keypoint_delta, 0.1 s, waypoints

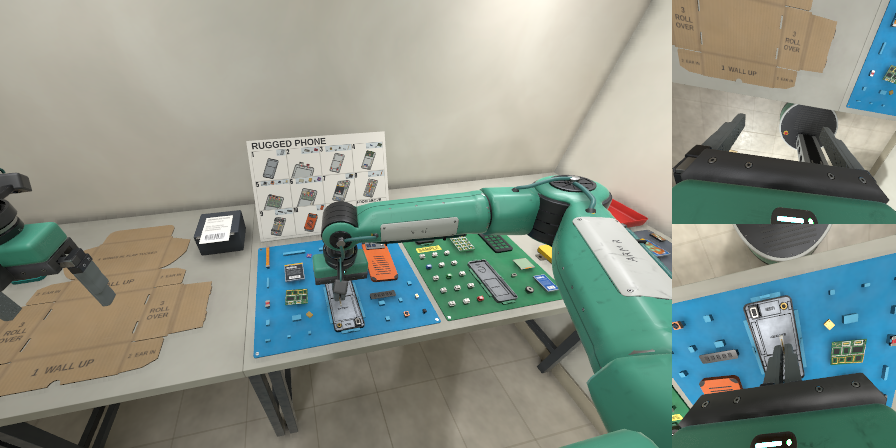R 9 519 383, 0 100 0, -98 0 -17, 4. L -389 319 221, 0 100 0, 98 0 19, 110. Base. Camera 555, 0 62 78, 100 0 0

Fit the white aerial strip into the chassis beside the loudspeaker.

R538509489496500498505500498 L500500500499501501499500501 B500500500
